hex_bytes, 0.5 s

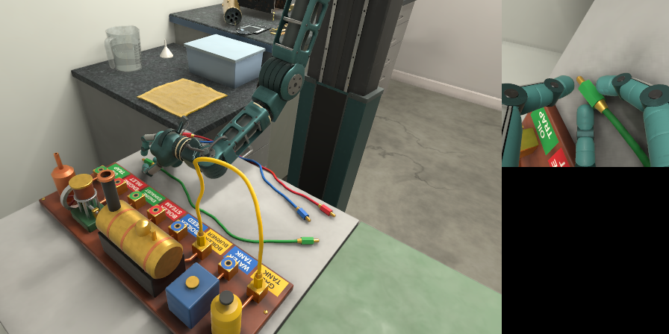R -254 560 751, -64 64 42, 53 77 -35, 27, tips 0 -22 152, 18 11 152, -19 11 152. Base. Camera 581, 3 61 80, 100 -5 0

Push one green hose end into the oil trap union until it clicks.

80781E803800800800F3080087D7EE7897B17E28797B67E8800800800
